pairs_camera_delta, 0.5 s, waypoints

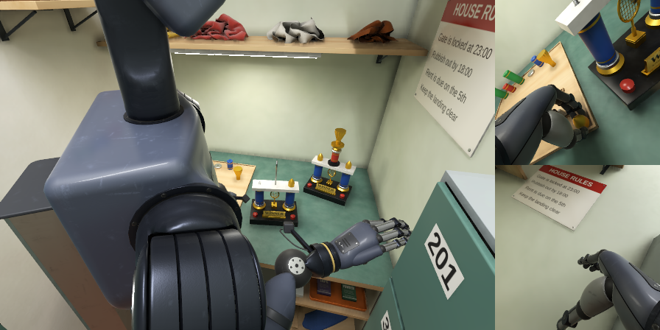R 299 175 570, 82 32 48, 51 -79 -35, 96, tips 15 -12 123, 21 106 124, 4 106 125, -13 107 122, -28 104 102. L -70 206 1093, 1 83 55, -22 54 -81, 17, tips 15 -30 125, 24 -62 126, 6 -62 125, -10 -40 63, -21 -39 57. Base. Camera 1602, -1 -83 -55

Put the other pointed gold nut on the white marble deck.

R: position x=+0 y=+0 z=+0 thumb thumb_x=+0 thumb_y=+0 thumb_z=+0 index index_x=+0 index_y=+0 index_z=+0 middle middle_x=+0 middle_y=+0 middle_z=+0 ring ring_x=+0 ring_y=+0 ring_z=+0 little little_x=+0 little_y=+0 little_z=+0 | L: position x=+0 y=-25 z=-16 grip=-15 thumb thumb_x=+2 thumb_y=-23 thumb_z=-8 index index_x=-2 index_y=+11 index_z=-4 middle middle_x=+0 middle_y=+11 middle_z=-5 ring ring_x=+0 ring_y=+0 ring_z=-4 little little_x=+0 little_y=-1 little_z=-4 | base forward=+0 left=+0 turn_left=+0.0
